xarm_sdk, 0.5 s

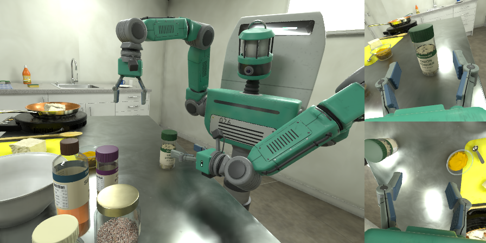R 512 -249 238, 0 0 -100, 69 -73 0, 76. L 435 -57 97, -20 -98 -9, -98 20 0, 88. Base. Camera 942 285 356, -78 -56 -26, -60 79 9
right.set_servo_cartesian([511.6, -248.8, 237.7, -179.9, -0.2, 43.3])
right.set_gripper_position(557)
left.set_servo_cartesian([434.8, -57.3, 97.3, -178.1, -85.1, -103.3])
left.set_gripper_position(644)
base.move(0.0, 0.0, 0.0)

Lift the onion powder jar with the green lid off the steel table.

right.set_servo_cartesian([511.8, -249.8, 237.4, -179.9, -0.2, 43.3])
left.set_servo_cartesian([418.8, -143.2, 70.2, -178.8, -85.1, -102.7])
base.move(0.0, -0.2, 0.0)
